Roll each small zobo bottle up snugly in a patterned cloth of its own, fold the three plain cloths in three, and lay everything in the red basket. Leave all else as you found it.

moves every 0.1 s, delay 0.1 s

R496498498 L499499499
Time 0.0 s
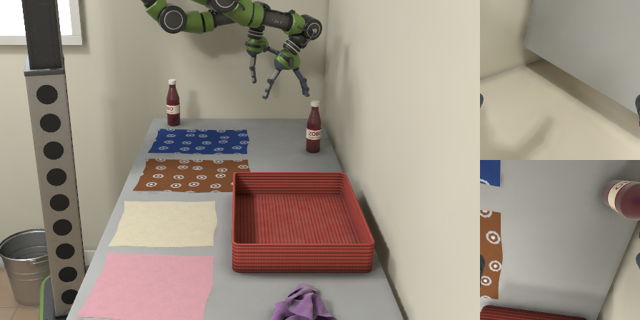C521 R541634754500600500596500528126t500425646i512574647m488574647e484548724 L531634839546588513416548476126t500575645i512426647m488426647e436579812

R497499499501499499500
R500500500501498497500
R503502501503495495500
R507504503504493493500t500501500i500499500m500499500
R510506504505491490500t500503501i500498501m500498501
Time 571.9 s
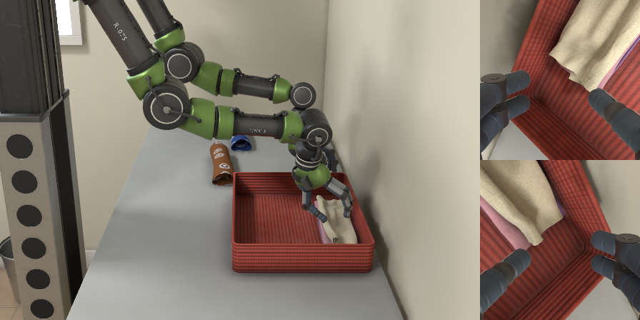C521 R561663581551586494576452457049t500467645i512533646m488533646e461587565 L561663643551586503422548460048t500532646i512468647m488467647e462587662

R510506507510517503500t500501500i500498500m500498500 L510506492491483504500t500499500i500501500m500501500
R509506507509517502500t500504500i500497500m500497500 L509506492491483503500t500496499i500503500m500503500
R508506507509517502500t500508499i500494499m500494499 L507506493491483502500t500499500
R508505507509518501500t500501500i500499500m500499500 L507505493491482501500t500496500i500503500m500503500
R507505507509518500500t500505499i500495499m500495499 L506505493491482501500t500500501
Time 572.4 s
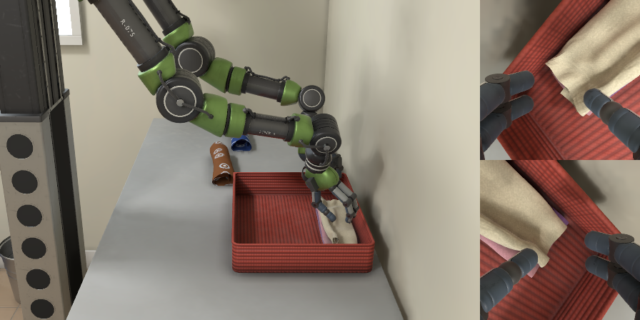C521 R565666584546588494565462434036t500474645i512528646m488528646e468584565 L565666640547588504433538437041t500529645i512471646m488471646e469583662

R506505506509518500500t500497501i500500501m500500501 L506505493491482500500t500497500i500503500m500502500
R506505506509518499500t500499501i500501501m500501501 L505505494491482500500t500499500i500500501m500499500
R505505505509518499500t500498501i500500501m500500501 L505505494491482499500t500500499i500501500m500501500
R504505505509518498500 L504505494491482499500t500499500m500499500
R504505505509518497500i500498500m500498500 L504505494491482498500t500496499i500503499m500503500
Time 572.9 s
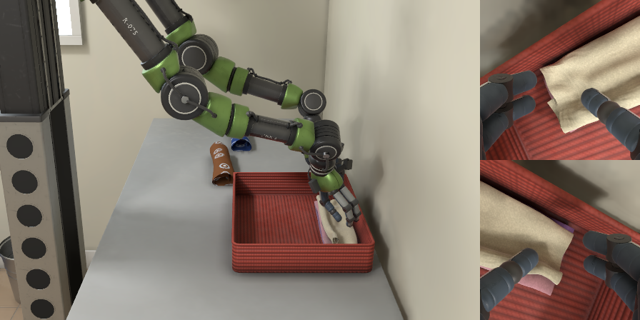C521 R568669586545589493546471416037t500473646i512527647m488527647e471582565 L568669637545589505451529418038t500527645i512472647m488472646e472581661

R503505505508518497500i500499500m500499500 L503505495491482497500t500499500i500503500
R503505505508518497500t500504499i500497499m500497499 L502505495492482497500t500497500i500503500
R503504505508518496500t500502500i500498500m500498500 L502504495492482497500t500493498i500507499m500506499
R502504505508518496500t500504499i500496499m500496499 L501504496492482496500t500499500i500501500m500501500
R501504505507518495500t500501500i500499500m500499500 L501504496493482496500t500496499i500504499m500504499
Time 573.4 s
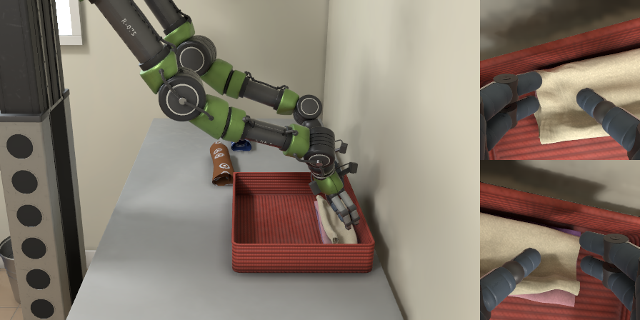C521 R570671588546588492522480405032t500475645i512524646m488524646e469583565 L570671635547588506474520406027t500521644i512478646m488476646e470582661

R501503504506516495500t500503499i500497499m500497499 L500503497493484496500t500504502i500498501m500500501
R499503503505514496500t500499500i500501500m500501500 L500502497495486496500t500502501i500499500m500499500
R499501502504511496500t500502500i500498500m500498500 L499502498496489496500t500503501m500500501
R499502502503508497500t500505499i500496499m500496499 L499502498497492497500i500499500
R499507503502505498500t500508498i500494499m500494499 L499507497498495498500
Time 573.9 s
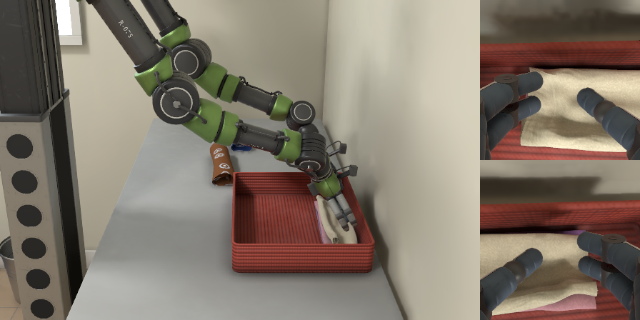C521 R571672590549586489501487401028t500477645i512522646m488522646e466585566 L570673634550586509495514401029t500524645i512477646m488477646e467584661

R498514504t500498501i500501501m500501501 L498514496
R497517504 L497517496
R496516502i500504501m500504501 L496516498
R494511501 L493512499
R490507500 L491507500
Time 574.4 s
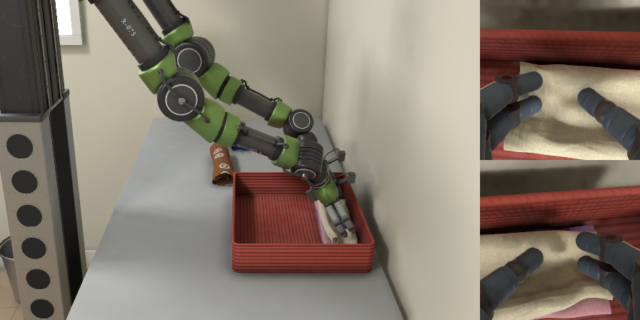C521 R570678591550586489498488401028t500477645i512522647m488522647e468583567 L570678633550586510498512401030t500524645i512477646m488477647e469583660

R488503500 L488503500
R486502500 L486501501
R486501500 L486501501
R487501500 L486501501
R487503501 L487503500
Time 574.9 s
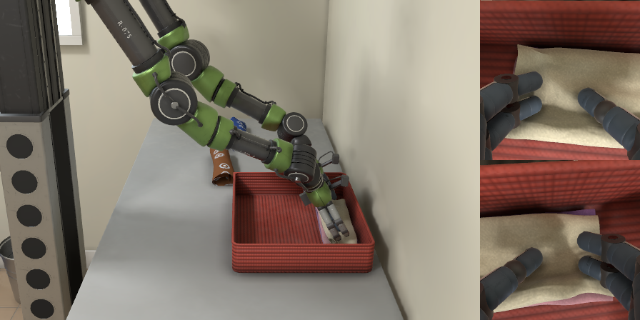C521 R566680591550586489498488401029t500476646i512523647m488523647e465585567 L566680633550586510498512401030t500524645i512477646m488477647e465585660

R488503501 L488503500
R488505501 L489504500
R490504500 L490505500
R492505500 L491505500
R493505500 L493505500
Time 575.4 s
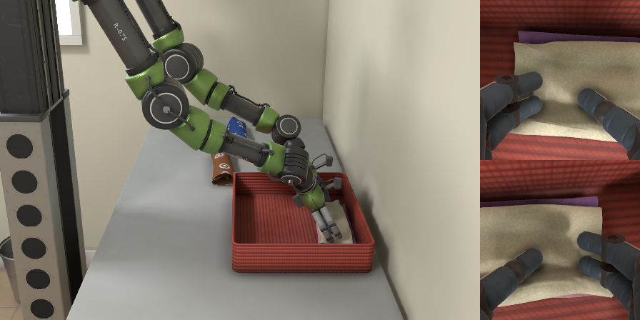C521 R562682591550586489498488401029t500476646i512523647m488523647e460588566 L562682633550586510498512401030t500524645i512477646m488477647e461587661

R495505500 L494505500
R496504500
R497502500 L497502500
hold
hold
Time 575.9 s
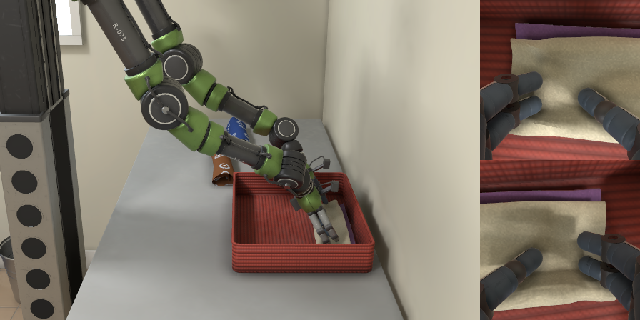C521 R560684591550586489498488401029t500476646i512523647m488523647e459588566 L560684633550586510498512401030t500524645i512477646m488477647e460588661

hold
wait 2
R498488500 L498489500
R498478500 L498478500
R497469500 L497469500
R496467500 L496466501
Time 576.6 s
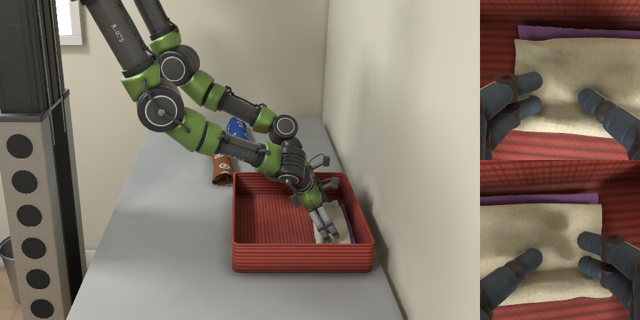C521 R560680591550586489498488401029t500476646i512523647m488523647e457589566 L560680633550586509498512401030t500524645i512477646m488477647e458589661

R496475500 L496475501
L498485501
R499494500
L500498500
hold
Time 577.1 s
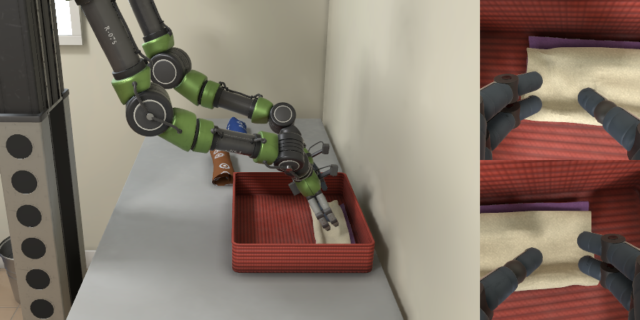C521 R559673591550586489498488401029t500476646i512523647m488523647e452591565 L559673633550586509498512401030t500524645i512477646m488477647e452591662

hold
R496496499499498500500t500499500i500501500m500501500 L497496501501502500500t500501500m500499500
R494493498498495500500t500497500i500502500m500502500 L496493503502504500500t500502500i500498500m500497500
R491488495496492500500 L494488505504507501500
R487484494495488501500t500496500i500504500m500504500 L492484507505510501500t500504500i500496500m500496500
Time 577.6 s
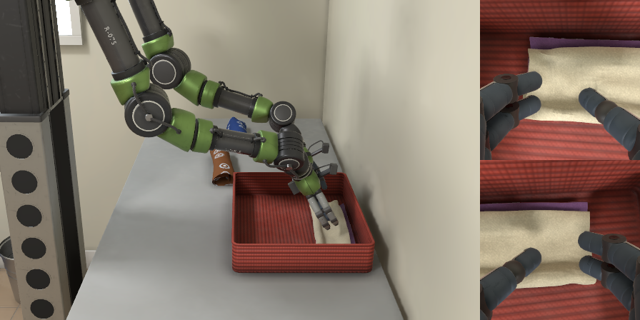C521 R559672591550586489500487401031t500475646i512524647m488524647e451592565 L559672633550586509496513401031t500525645i512477646m488477647e452591663

R483479492493485501500 L490479509506513501500
R480477491492482501500t500497500i500504500m500504500 L488476511508515501500t500504500i500496500m500496500
R477476490491480501500t500497500i500503500m500503500 L485476511508516502500t500503500i500497500
R475478490491480501500t500496500i500504500m500504500 L484477511509517502500t500504500i500496500m500496500
R474481491491479501500m500504500 L483481509509518502500i500496500m500497500
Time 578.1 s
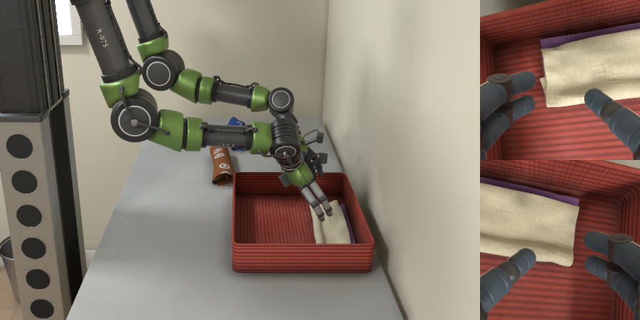C521 R552663587551585492523477405042t500470646i512529647m488529647e444594563 L554663637551586508477522405042t500530645i512471646m488471647e447593664

R473485493490479502500t500497500i500504500m500504500 L482485507509518502500t500504500i500496500m500496500
R472490494490479502500t500496500i500504500m500504500 L481489506509517502500t500504500i500496500m500496500
R471492494490479502500t500496500i500504500 L480493505509517502500t500504500i500496500m500496500
R469495494491480501500t500496500i500504500m500504500 L479495504509517502500t500504500i500496500m500496500
R468495495491480501500t500496500i500504500m500504500 L478496503509518502500t500504500i500496500m500496500
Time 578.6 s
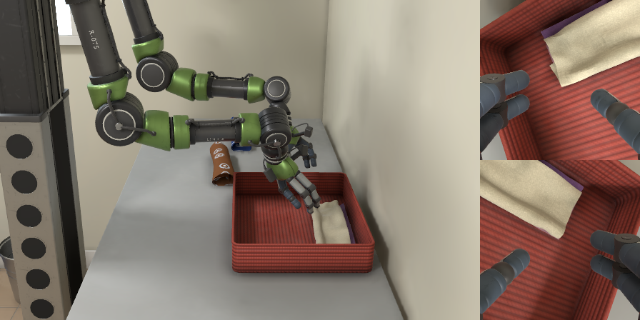C521 R542659585552585495547467418051t500465646i512534647m488534647e436596561 L548659640550586506456532416052t500535645i512466646m488466647e443594665

R467496495491480501500t500496500i500504500m500505500 L477496503509518502500t500504500i500496500m500496500
R467496496491479502500t500496500i500504500 L476496503509517503500t500504500i500496500m500496500
R467497496491479502500t500496500i500504500m500504500 L475496502509517503500t500504500i500496500m500496500
R466497496491479502500t500496500i500504500m500504500 L475496502509517502500i500496500m500496500
R466497497491479501500t500496500i500504500m500505500 L474498502509518502500t500504500i500496500m500496500
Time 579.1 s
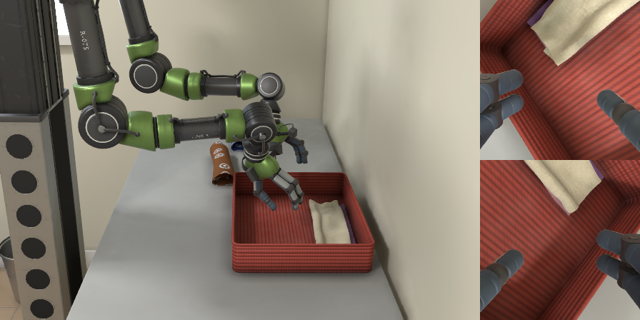C521 R529657583551586499568459439062t500460646i512539647m488539647e427597560 L539657641549587505437539433063t500541645i512461646m488461647e438595666

R465498497490479501500t500496500i500504500 L473498502509518502500i500496500m500496500
R464498497490480501500t500496500i500504500m500504500 L472498502509517502500t500504500i500496500m500496500
R464498497490480502500t500496500i500504500m500504500 L471498502509517502500t500504500i500496500m500496500
R463498498491480502500t500496500i500504500m500504500 L471498502509517502500t500504500i500496500m500496500
R463498498491479502500t500496500i500504500m500504500 L471498502509518502500t500504500i500496500m500496500
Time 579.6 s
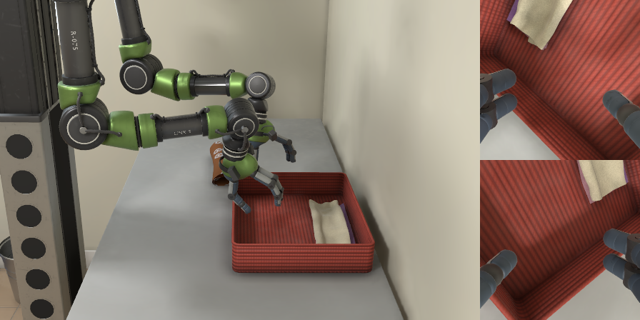C521 R514656582549587503583454470075t500453646i512545647m488545647e418597558 L528656641548588504421545458075t500547645i512455646m488455647e432596667

R463498499491479501500t500496500i500504500m500504500 L471498502509518502500t500504500i500496500m500496500
R462499499491479501500t500496500i500504500m500504500 L470499501509517502500t500504500i500496500m500496500
R464499500491481501500 L472499501508516502500
R469499500492484501500t500498500i500503500m500503500 L474499501507514502500t500503500i500497500m500497500
R475499500494487501500 L479499501505511501500
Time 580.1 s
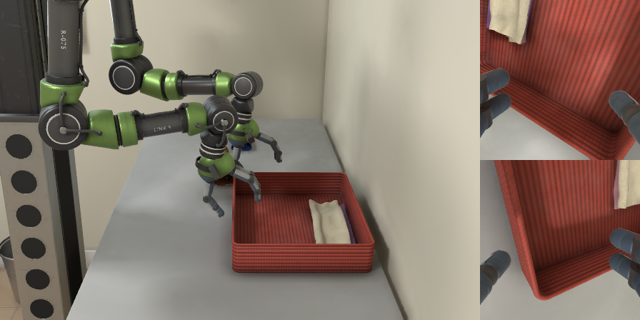C521 R500656581547588506588453500085t500448646i512550647m488550647e407596555 L516656642546589503413546484085t500552645i512450646m488450647e424597668

R481500500496490501500t500499500 L484499501504508501500t500501500
R488500500
hold
R497500500499499500500 L498500500
R499499500
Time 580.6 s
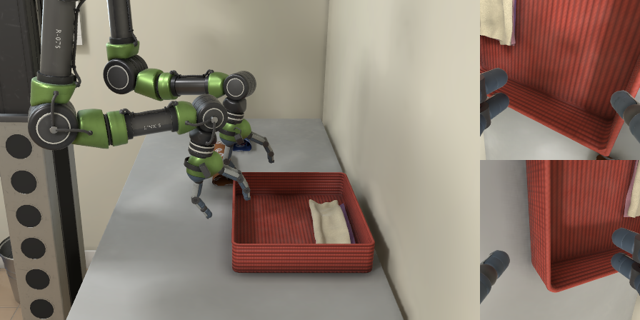C521 R494656581545589507588454512087t500447646i512551647m488552647e402595553 L511656642545589503411545494087t500553646i512448646m488448647e420597669

hold
hold
B500502500
B500506500
B499513500
B499520500
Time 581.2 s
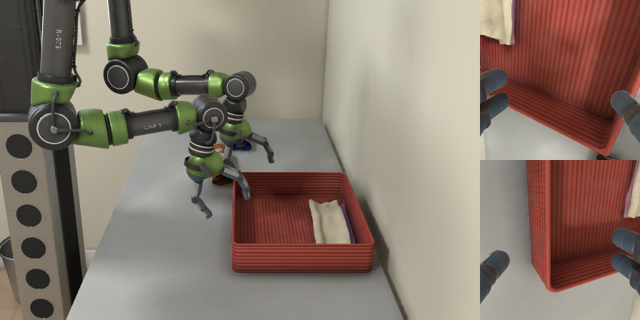C521 R494656581545589506588454512087t500447646i512551647m488552647e402595554 L511656642545589503411545494087t500553646i512448646m488448647e420597670

B498528500
R499499504 B498534500
B498540500
B498546500
B497551500
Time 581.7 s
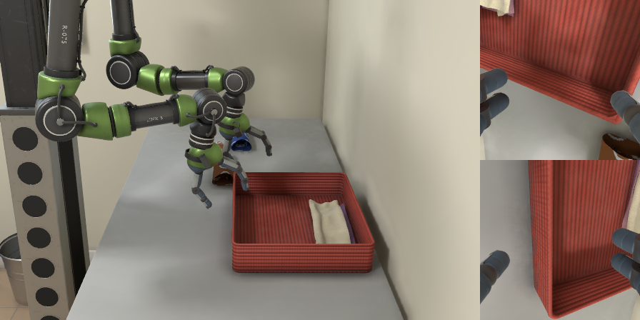C521 R493656597545589506588454512087t500447646i512551647m488552647e401595569 L510656658545589503411545494087t500553646i512448646m488448647e419597686

B496555500
B496559500
B496563500
B496566500
B496569500
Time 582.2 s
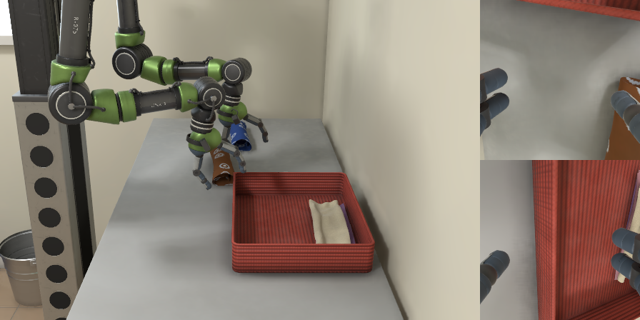C521 R491656627545589506588454512087t500447646i512551647m488552647e400595600 L509656688545589503411545494088t500553646i512448646m488448647e417597716

B496570499
B496571499
B496571500
B496570500
B496568500
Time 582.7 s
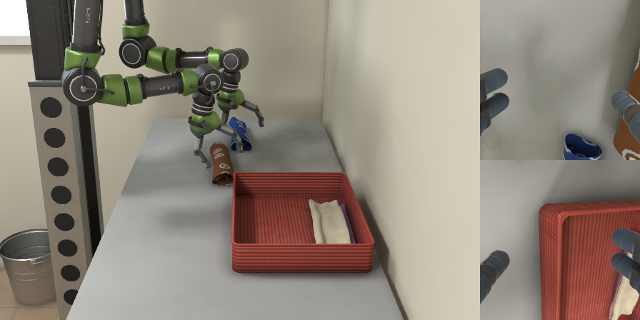C521 R489656661545589506588455512087t500447646i512551647m488552647e397595637 L507656722545589503411545494088t500553646i512448646m488448647e416597753

B496567500
B496564500
B496561500
B496556500
B497552500
